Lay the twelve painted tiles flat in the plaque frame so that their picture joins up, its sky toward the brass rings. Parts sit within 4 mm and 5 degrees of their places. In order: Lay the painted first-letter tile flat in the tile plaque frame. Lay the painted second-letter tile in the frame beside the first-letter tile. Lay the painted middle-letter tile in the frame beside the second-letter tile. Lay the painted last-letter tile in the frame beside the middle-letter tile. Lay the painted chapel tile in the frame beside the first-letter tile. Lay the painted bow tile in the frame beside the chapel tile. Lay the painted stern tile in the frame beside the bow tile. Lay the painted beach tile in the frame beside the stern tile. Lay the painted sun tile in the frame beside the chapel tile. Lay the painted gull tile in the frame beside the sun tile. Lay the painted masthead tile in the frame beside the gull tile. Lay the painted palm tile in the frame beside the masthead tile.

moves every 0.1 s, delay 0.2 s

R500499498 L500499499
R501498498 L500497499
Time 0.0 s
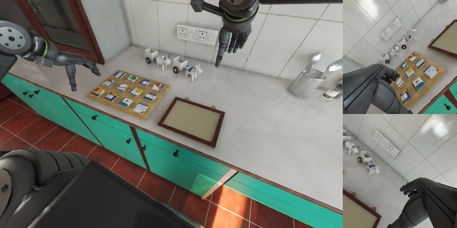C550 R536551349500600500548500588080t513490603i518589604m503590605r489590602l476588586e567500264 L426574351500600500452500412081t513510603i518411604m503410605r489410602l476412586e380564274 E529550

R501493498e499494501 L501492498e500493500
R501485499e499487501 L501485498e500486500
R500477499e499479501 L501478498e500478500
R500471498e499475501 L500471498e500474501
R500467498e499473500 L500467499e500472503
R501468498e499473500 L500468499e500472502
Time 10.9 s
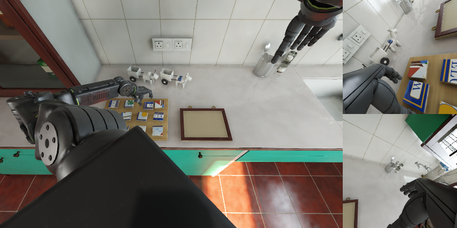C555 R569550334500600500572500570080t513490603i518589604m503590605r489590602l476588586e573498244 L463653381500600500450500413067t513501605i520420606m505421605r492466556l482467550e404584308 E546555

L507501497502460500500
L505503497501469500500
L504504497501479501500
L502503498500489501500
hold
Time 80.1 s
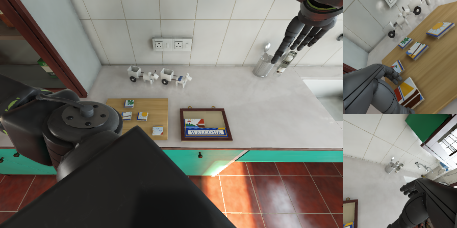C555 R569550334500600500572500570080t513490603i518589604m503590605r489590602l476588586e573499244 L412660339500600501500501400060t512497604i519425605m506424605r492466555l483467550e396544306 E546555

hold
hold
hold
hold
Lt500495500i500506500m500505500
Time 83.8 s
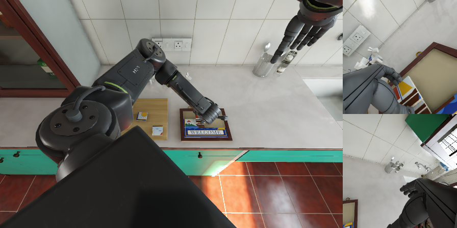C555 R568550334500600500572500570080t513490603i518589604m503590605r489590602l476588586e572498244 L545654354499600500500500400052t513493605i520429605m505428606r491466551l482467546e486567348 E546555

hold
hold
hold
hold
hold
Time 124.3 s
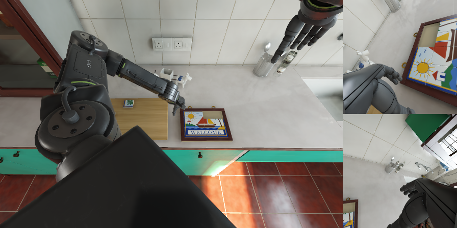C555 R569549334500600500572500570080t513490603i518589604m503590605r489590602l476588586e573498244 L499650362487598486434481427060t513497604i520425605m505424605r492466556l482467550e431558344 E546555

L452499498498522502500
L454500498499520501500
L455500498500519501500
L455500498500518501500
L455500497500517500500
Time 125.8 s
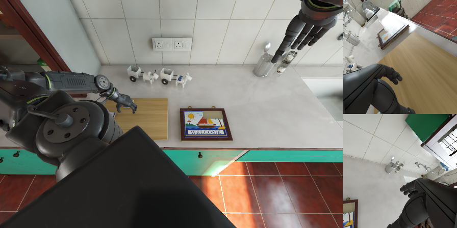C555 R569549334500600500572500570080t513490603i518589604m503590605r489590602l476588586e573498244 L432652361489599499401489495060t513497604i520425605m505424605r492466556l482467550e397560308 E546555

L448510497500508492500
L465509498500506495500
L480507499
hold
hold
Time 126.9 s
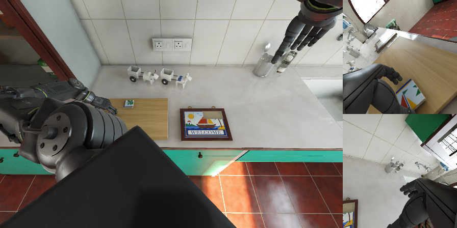C555 R569550334500600500572500570080t513490603i518589604m503590605r489590602l476588586e573499244 L412657361501600500400501507060t513497604i520425605m505424605r492466556l482467550e398571306 E546555

L501511498e503518492
L501510498e504521493
L501507499e504515496
hold
hold
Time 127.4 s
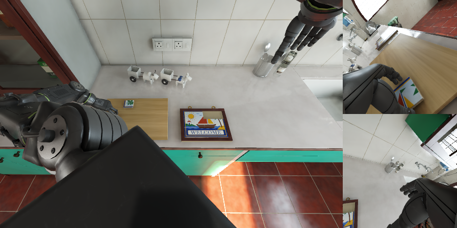C555 R569550334500600500572500570080t513490603i518589604m503590605r489590602l476588586e573499244 L412661361501600500400501503060t513497604i520425605m505424605r492466556l482467550e399577303 E546555

hold
Lt500497500i500504500m500503500
Lt500494500i500506500m500505500
Lm500505500
L500499498t500499500i500501500m500501500
Lt500495500i500502500m500501500r500500499l501500499
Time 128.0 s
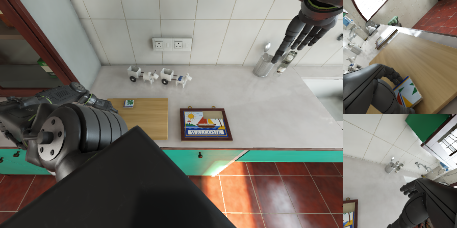C555 R569549334500600500572500570080t513490603i518589604m503590605r489590602l476588586e573498244 L412661361501600500400501503053t513494604i520429605m505428605r492466556l482467550e399578303 E546555

Lr500500497l501500498
L500498499t500494500i500503500m500502500
L500495499i500504500l500500498
L501491499m500503500r500500498l500500498
L505489499500499501500
L512488499500498502500m500502500l500499499
L527488499500497504500
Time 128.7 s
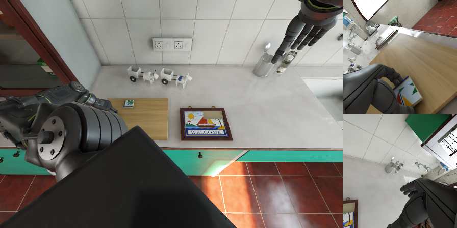C555 R569550334500600500572500570080t513490603i518589604m503590605r489590602l476588586e573498244 L412659361501600500400501503052t513493604i520429605m505429605r492466552l482467547e398576302 E546555

L543488501500495506500
L561489502500492508500
L573490503500489509500
L578491503500486508500
L577491503500485507500e517465546
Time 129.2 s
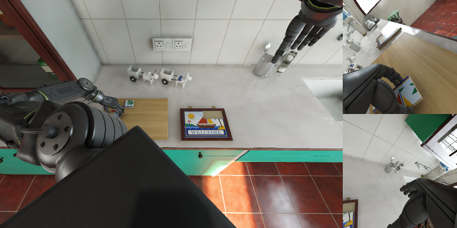C555 R569549334500600500572500570080t513490603i518589604m503590605r489590602l476588586e573499244 L428655362492600500400492495052t512493604i520429605m505429605r492466552l482466546e397568304 E546555

L572493502500485505500e525464553
L568495501499485504500e530471552
L564497499499485502500e530485544
L560497500499485501500
L555497500500485500500t502495500i499503500r499499499
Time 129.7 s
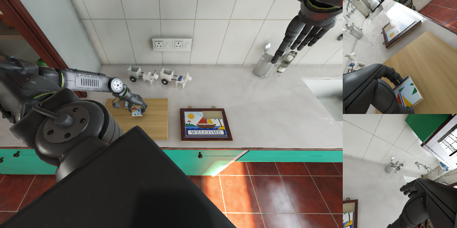C555 R569550334500600500572500570080t513490603i518589604m503590605r489590602l476588586e573498244 L458653364482598496405481474052t512493604i520429605m505429605r492466552l482466546e406556323 E546555

L553497501500484500500
L552497501500483500500
L553497502500482500500
L555497502501480499500
L557498502501479498500t499495500
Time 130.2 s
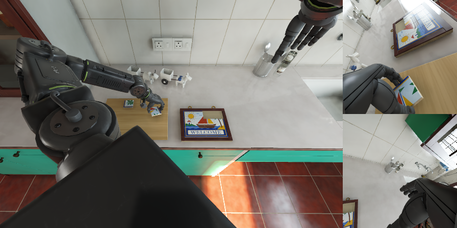C555 R569549334500600500572500570080t513490603i518589604m503590605r489590602l476588586e573498244 L481652364482598491414480454052t514494604i520429605m505429605r491465551l482466546e418557335 E546555

L561498502502476497500
L566499502503473497500
L573499502505468496500e564516525
L579500502506464496500e575520522
L582500502508461495500e585523516
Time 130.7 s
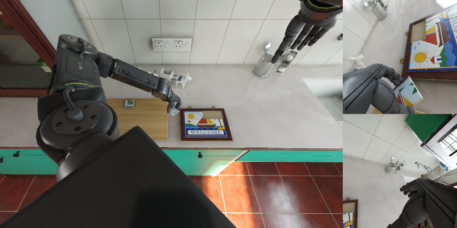C555 R569549334500600500572500570080t513490603i518589604m503590605r489590602l476588586e573498244 L510652366489599488437483424052t513493604i519429605m505429605r491465551l482466546e438562346 E546555

L581502501509460496500e590526507
L573504500510463497500e589521499
L562506500509467498500
L544507499508475498500
L528507499505484499500
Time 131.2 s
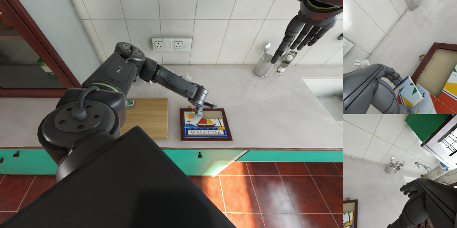C555 R568550334500600500572500570080t513490603i518589604m503590605r489590602l476588586e572498244 L543653367499600496485496401052t513493604i519429605m505429605r491465551l482466546e473571349 E546555

L513505499503492500500
hold
hold
hold
hold
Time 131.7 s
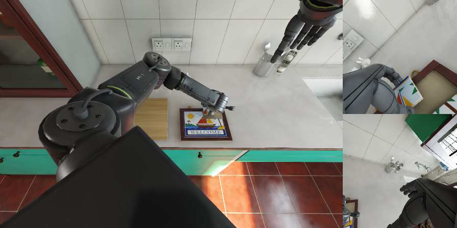C555 R568549334500600500572500570080t513490603i518589604m503590605r489590602l476588586e572498244 L550655368499600501500501400052t513494604i519429605m505429605r491465551l482466546e484575346 E546555

L499503499503499499500
L499506498505499499500
L498507498507499499500
L498505497506500499500
L498504498504500500500
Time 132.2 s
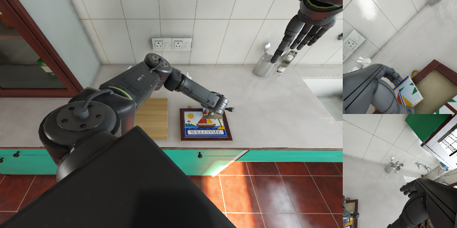C555 R568549334500600500572500570080t513490603i518589604m503590605r489590602l476588586e572498244 L550657368500600506501506400052t513494604i519429605m505429605r491465551l482466546e484576346 E546555

L498502498
L498501499
hold
hold
hold
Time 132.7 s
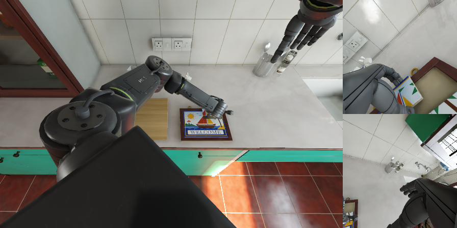C555 R568549334500600500572500570080t513490603i518589604m503590605r489590602l476588586e572498244 L549659368500600509501509400052t513494604i519429605m505429605r491465551l482466546e484577345 E546555

L500499498t499496500i500502500
L499499497t500499500i500501500m500501500
Lt500501500i500499500m500499500
L499499498499500500500t500501500m500498500
L499497500495501500500t500502500i500498500m500498500
L499495500490502500500t500503500i500497500m500497500
L499494499487503500500
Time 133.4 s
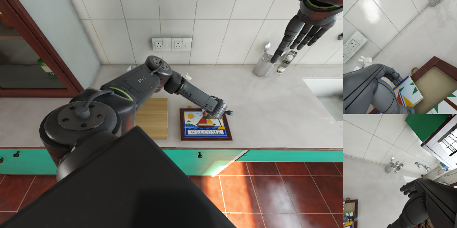C555 R568549334500600500572500570080t513490603i518589604m503590605r489590602l476588586e572498244 L549658367500600506500506400056t513495604i520427605m505427605r491465551l482466546e484577346 E546555

L499495497488504500500i500498500m500498500r500500502l500500501
L499497493492503500500r500501502l500501502
L499499489i500499500r500501503l500501502
L499500486l500501502e502498500
L499500485r500500502
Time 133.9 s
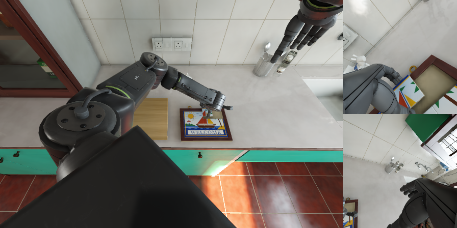C555 R568549334500600500572500570080t513490603i518589604m503590605r489590602l476588586e572498244 L548657365500600493497493400060t513498604i520424605m505425605r491466553l482467548e481575347 E546555

L499500487
L500499490
hold
Lt500499500
hold
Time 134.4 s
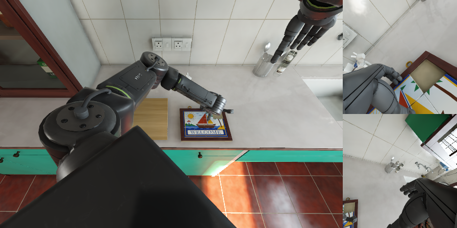C555 R568549334500600500572500570080t513490603i518589604m503590605r489590602l476588586e572498244 L548658361500600493497493400061t513497604i520424605m505424605r491466555l482467549e481575347 E546555

hold
L499499502
L499498505
L499493506
L499487504l501500501
L495485502501498500500
L489486501501495500500
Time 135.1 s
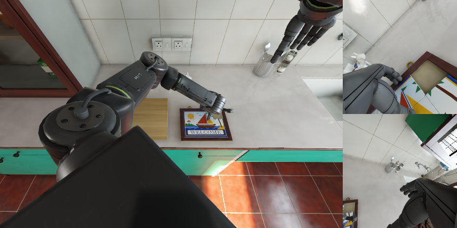C555 R568549334500600500572500570080t513490603i518589604m503590605r489590602l476588586e572498244 L548657363500600492497492400060t513497604i520424605m505424605r491466555l482467549e480574347 E546555

L473488503502488500500e488485506
L456489506503481500500e485476508
L437491510503474501500e477471509
L423493512502468501500
L415495513502464501500e453486504
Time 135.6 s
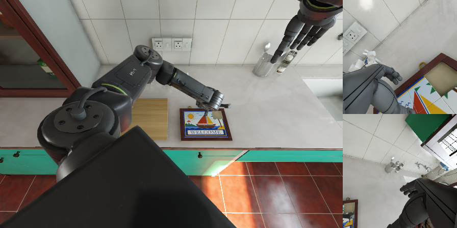C555 R568550334500600500572500570080t513490603i518589604m503590605r489590602l476588586e572498244 L538652365501600495512495401060t513497604i520424605m505424605r491466555l482467550e473567350 E546555

L412497513502463501500e455484502
L412498514502462502500e456483499
L412499513501462502500e458483497
L411500513500462502500e454488493
L411501513500462502500e454493490
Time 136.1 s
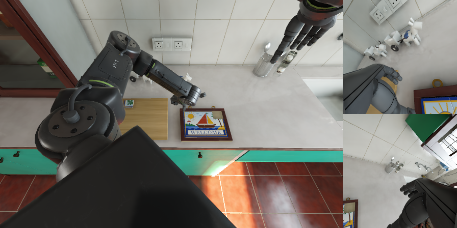C555 R568550334500600500572500570080t513490603i518589604m503590605r489590602l476588586e572498244 L503650371502600499559498420060t513497604i520424605m505424605r491466555l482467550e454560351 E546555

L411502514500462502500e454496487
L411503514501462502500
L412505514501463502500
L414507513501464502500
L423508512500468502500
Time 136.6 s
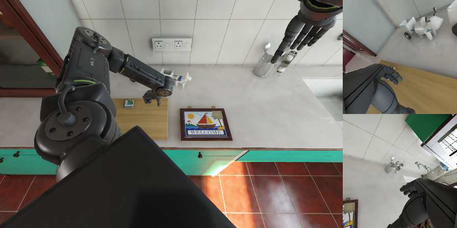C555 R569550334500600500572500570080t513490603i518589604m503590605r489590602l476588586e573498244 L465651378501600500593499463060t513497604i520424605m505424605r491466555l482467550e434557345 E546555

L435509510500472501500
L454509507500480501500
L471509504501488501500
L486505501501494501500
hold
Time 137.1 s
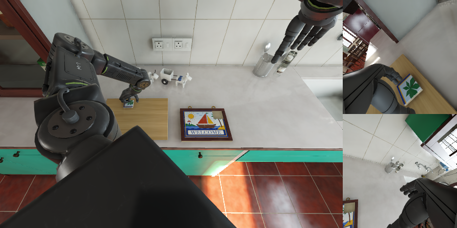C555 R569550334500600500572500570080t513490603i518589604m503590605r489590602l476588586e573498244 L436656383500600500600501506060t513497604i520424605m505424605r491466555l482467550e428559341 E546555

hold
hold
L500504497500502500500
L499509497500503500500
L499512497
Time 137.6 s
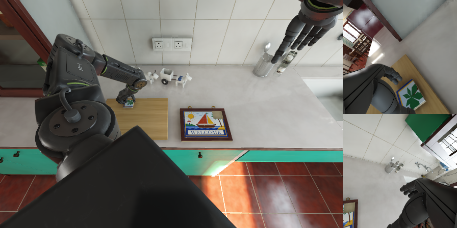C555 R569550334500600500572500570080t513490603i518589604m503590605r489590602l476588586e573498244 L435657383499600500600501507060t513497604i520424605m505424605r491466555l482467550e428559342 E546555

L500511498
L500506498
hold
hold
hold
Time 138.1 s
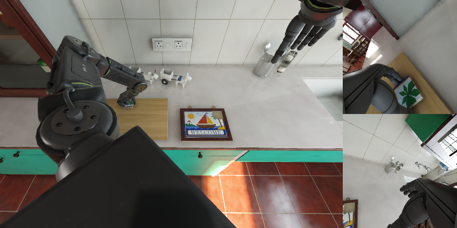C555 R569550334500600500572500570080t513490603i518589604m503590605r489590602l476588586e573498244 L434661382499600500600501505060t513497604i520424605m505424605r491466555l482467550e430561343 E546555

Lt500494500i500505500m500505500
hold
Li500505500m500505500
Lt500498500i500501500m500501500
Lt500495500i500501500m500501500r500500499l500500498
Lr500500498
L500497499i500503500m500502500
L500493499t500495500m500503500r500500498l500500498
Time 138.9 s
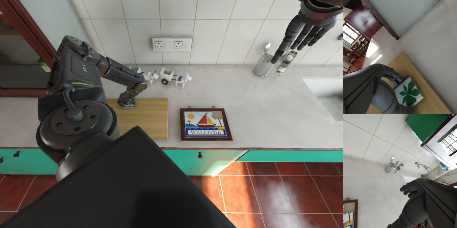C555 R569550334500600500572500570080t513490603i518589604m503590605r489590602l476588586e573498244 L434661382499600500600501505052t513493604i520428605m505428605r491466554l482467548e430561343 E546555

L502490499500503500500
L505489499500506499500
L512490501500513498500r500499498l500499499
L520491503500522497500
L531491505499533496500
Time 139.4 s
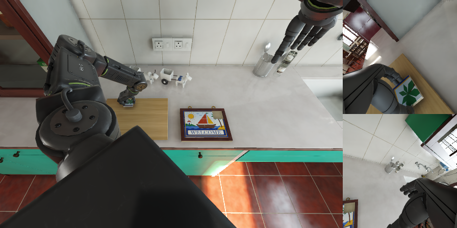C555 R569550334500600500572500570080t513490603i518589604m503590605r489590602l476588586e573498244 L436658383500600500600500499052t513493604i520428605m505428606r492466552l482467547e427559341 E546555

L540491506498543495500
L547491506497549494500
L552492506497553493500
L554493505496554494500
L557494505496554495500
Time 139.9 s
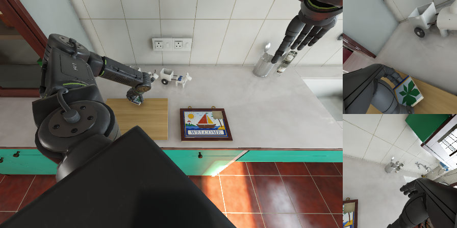C555 R569550334500600500572500570080t513490603i518589604m503590605r489590602l476588586e573498244 L453655386506600495581492442052t513493604i520428605m505428606r492465551l482466546e425558340 E546555

L559495503495554496500
L561495502495554497500
L564495500495554498500
L566495498496554499500
L570496495497554499500
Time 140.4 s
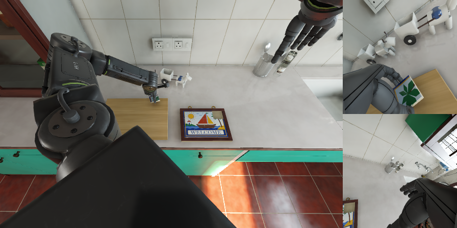C555 R569550334500600500572500570080t513490603i518589604m503590605r489590602l476588586e573498244 L478653387502599483515483403052t513493604i520428605m505428606r492465551l482466546e428558342 E546555

L573497492498554499500
L576497489499553499500
L579497487501552499500
L581497483502550498500
L581498480503547496500
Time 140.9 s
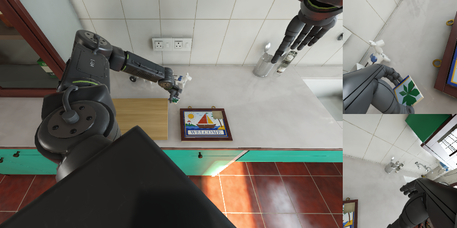C555 R569550334500600500572500570080t513490603i518589604m503590605r489590602l476588586e573498244 L512652384487598485435480426052t513493604i520428605m505428606r492465551l482466546e444559349 E546555

L580498476503543495500
L578499473503538493500
L577500470503534492500e554517499
L575502468502530490500e552521495
L570504468502525490500e546525491
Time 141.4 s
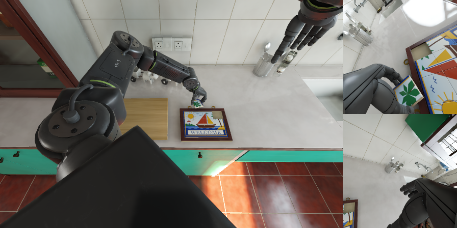C555 R568549334500600500572500570080t513490603i518589604m503590605r489590602l476588586e572498244 L545652374489599497404489475052t513493604i520428605m505428606r492465551l482466546e466563351 E546555

L561506469501519490500e538527488
L546507474501513492500
L531508481500508494500
L517506489
L507504494
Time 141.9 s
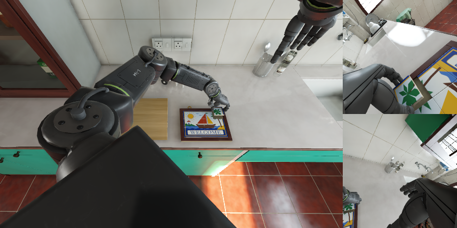C555 R568550334500600500572500570080t513490603i518589604m503590605r489590602l476588586e572498244 L566655364499600500400499499052t513493604i520428605m505428606r492465551l482466546e482572347 E546555

hold
hold
hold
L501502499500500497500
L501505501501499494500
L500506499501499493500
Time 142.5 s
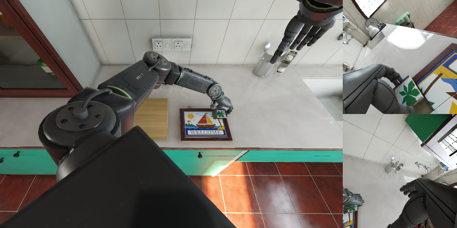C555 R568550334500600500572500570080t513490603i518589604m503590605r489590602l476588586e572498244 L568656363501600500400501500052t513493604i520428605m505428606r492465551l482466546e483575346 E546555

L499503497501499494500t501495500
L499501496
L499501496
L500502497
L500502498
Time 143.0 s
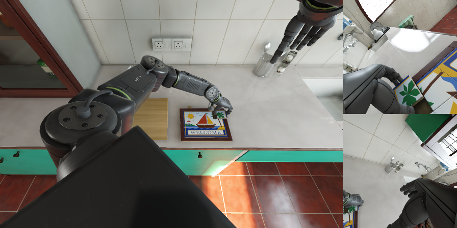C555 R568550334500600500572500570080t513490603i518589604m503590605r489590602l476588586e572498244 L569658363509600501400509499052t514493604i520428605m505428606r492465551l482466546e481578346 E546555

hold
hold
hold
L499499498t501496500i500502500m500502499
Lt500499500i500501500m500501500
L498499497t500501500i500499500m500499500
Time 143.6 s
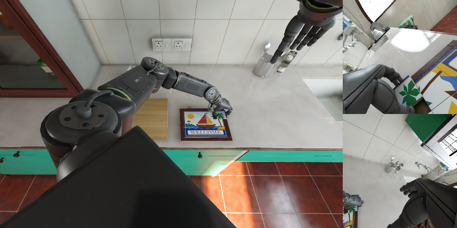C555 R568550334500600500572500570080t513490603i518589604m503590605r489590602l476588586e572498244 L568659363509600501400509499052t514493604i520428605m505428605r492465551l482466546e481578346 E546555

L499498497500500501500t500501500i500498500m500498500
L500497497500500505500t500502500i500498500m500498500
L501495497500498510500t500503500i500497500m500497500
L501494497500497513500r500500501
L498495497500496513500r500500502l500500501
L494497497r500501503
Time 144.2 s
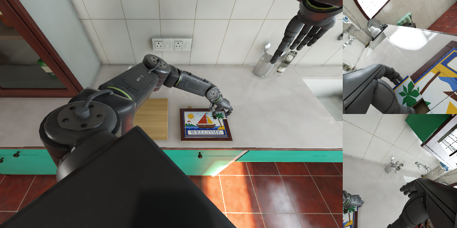C555 R568550334500600500572500570080t513490603i518589604m503590605r489590602l476588586e572498244 L568658363500600500400500497059t513496604i520425605m506425605r492465551l482466546e485575346 E546555

L489498497l500500501
L486499498r500501502l500500501e494494504
L486499498t499500500r500500502l500500501
L489499498l500500501
L491499498l501501502
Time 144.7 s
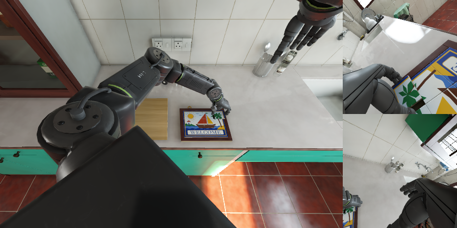C555 R568549334500600500572500570080t513490603i518589604m503590605r489590602l476588586e572498244 L564658362493600500400493495060t513497604i520424605m506424605r492466555l481466548e484570347 E546555

L495499498
hold
hold
Lm500501500
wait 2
L504499498t500506500i500494500m500495500
L507497498t500511499i500487499m500488499
L507492498t500513498i500489499m499485499
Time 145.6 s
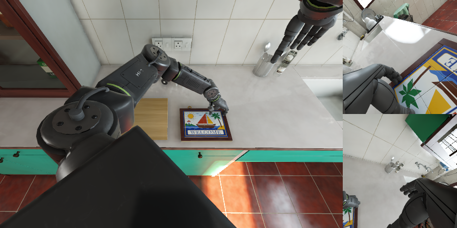C555 R568549334500600500572500570080t513490603i518589604m503590605r489590602l476588586e572498244 L562658362493600500400493495063t512498605i520423605m506423605r492466555l482467550e483570348 E546555

L504487498t500509499m500491500
L500483498i500498499m500497500
L495480497500500498500i500499500
L485471494500501497500m500501500
L474462491500501496500e463470510
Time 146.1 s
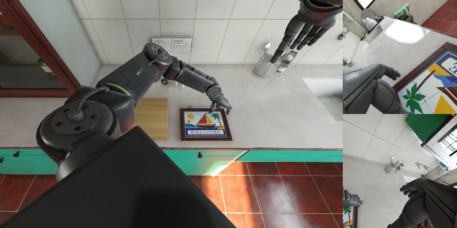C555 R568549334500600500572500570080t513490603i518589604m503590605r489590602l476588586e572498244 L563653362493600500400493495081t512511603i520411604m505410605r492466555l482467550e482567349 E546555

L460453487500502496500
L450449484500502496500
L446453483500502496500
L450462483500502497500
L462479486499502499500
